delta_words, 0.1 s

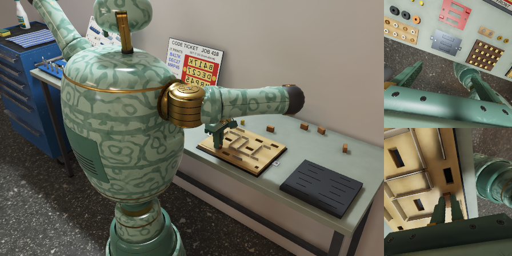R 78 779 1095, 0 100 0, -66 0 -75, 13. L -356 458 1497, 0 100 0, 83 0 -56, 110. Base. Camera 1692, -2 54 84, 100 3 0

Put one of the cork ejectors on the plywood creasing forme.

R right 0 open 15 L right 0 B500500500
